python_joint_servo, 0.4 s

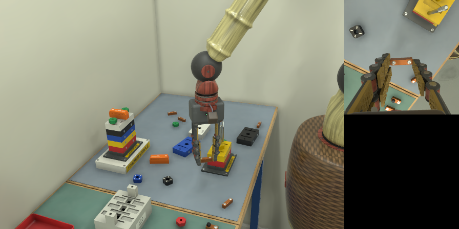R joints -20 -1 38 109 1 33 82, 439 152 125, 1 1 -100, -89 -45 -1, 38. Torso joints 273. Camera 243 1006 705, 29 -84 -45, -95 -30 -5
arm.servo_j([-0.348, -0.024, 0.666, 1.901, 0.018, 0.585, 1.437])
arm.gripper.move(0.038)
torso.move(0.273)

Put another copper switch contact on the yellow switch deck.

arm.servo_j([-0.126, -0.169, 0.589, 1.983, 0.003, 0.738, 1.640])
arm.gripper.move(0.029)
